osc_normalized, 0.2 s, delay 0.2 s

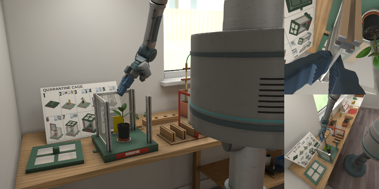R 493 434 243, -28 57 -77, -90 -44 0, 2. Base. Camera -646 294 477, 98 3 -21, 2 -100 -3

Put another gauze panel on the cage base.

[0.002, 0.000, 0.000, -0.004, 0.004, -0.001, 0.63, 0.000, 0.000, 0.000]
